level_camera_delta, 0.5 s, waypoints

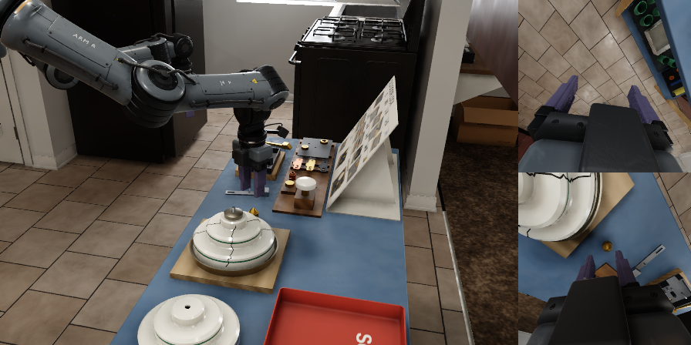R -11 590 1075, 1 100 0, -69 0 72, 39. L -245 555 1555, 0 100 0, 49 0 -87, 94. Base. Camera 684, 0 45 89, 100 -1 0

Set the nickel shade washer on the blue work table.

R482444429500558501510 L500500500 B500500500
